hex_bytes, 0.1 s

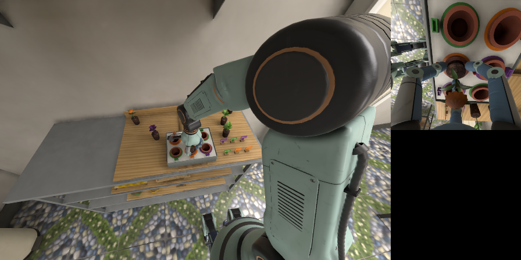R -21 574 329, -1 100 0, 28 1 96, 41, tips 0 -29 146, 25 15 146, -23 14 146. Base. Camera 668, 0 79 61, 100 0 0

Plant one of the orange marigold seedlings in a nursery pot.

8007FF77880080080079C8007EF7FF80E7FD8007EF7FD80C800800800
